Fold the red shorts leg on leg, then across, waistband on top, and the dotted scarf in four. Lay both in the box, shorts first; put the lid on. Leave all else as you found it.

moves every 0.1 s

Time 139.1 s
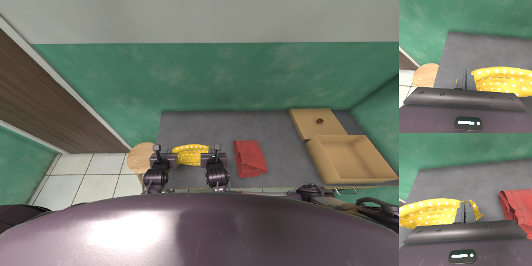C558 R517654320499561579600500501002e591614254 L465653320500561580600500500001e426610197 E500558

R501482497515501500500e496509472 L500482497515500500500
R501483498514500500500e498505478 L500484498514500500500
R500489498509500500500e499502488 L500490498508500501500
hold
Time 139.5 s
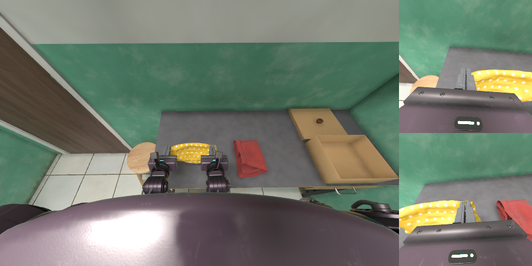C558 R518646320500543590600500500002e589617245 L465646319499542591600500501001e424607194 E500558

hold
hold
hold
L500499499
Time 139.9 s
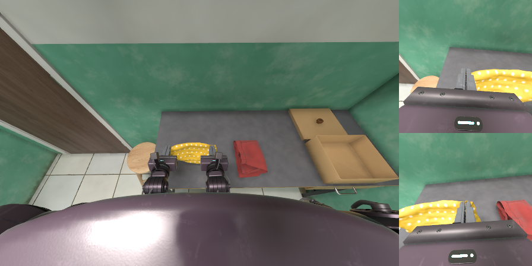C558 R518646319500542591600500500002e589617245 L465646319499542591600501501001e424607194 E500558

hold
hold
hold
hold
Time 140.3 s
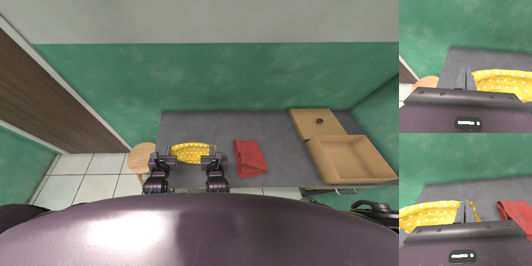C558 R518646319500542591600500500002e589617245 L465646319499542591600501501001e424607194 E500558

hold
L500499499
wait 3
R500505500 L500505500
R500510502e499502494 L500510502
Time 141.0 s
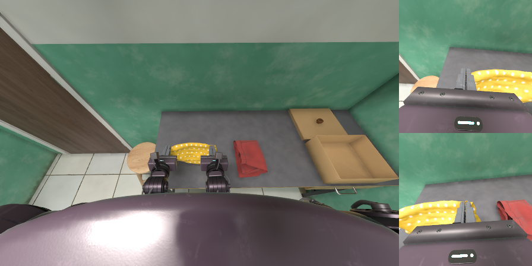C558 R518647320500542591600500500002e589617245 L465647319499543590600501500001e424608194 E500558

R500512504e499502491 L500512504
R500512504e499501493 L500512505
R499511505e498501492 L500512506
R500511506e496502489 L500511506
